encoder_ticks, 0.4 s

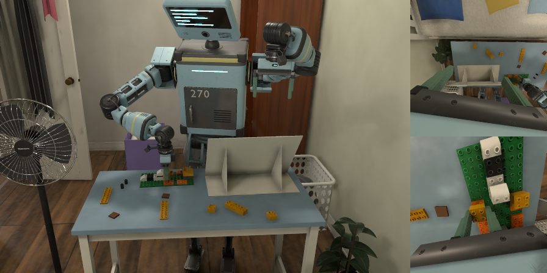R joints 72 42 -96 114 58 -76 -28, 343 -171 50, 1 0 -100, -97 -25 -1, 31. L joints 122 35 -81 68 98 -115 36, 530 281 513, 0 0 -100, 0 -100 0, 110. Torso joints 500. Base. Camera 1725 229 828, -92 -14 -38, -15 99 0
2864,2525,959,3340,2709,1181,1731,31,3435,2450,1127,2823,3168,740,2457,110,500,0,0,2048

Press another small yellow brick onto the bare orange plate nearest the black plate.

2860,2524,957,3334,2708,1185,1728,0,3434,2450,1127,2823,3168,740,2457,110,500,0,0,2048
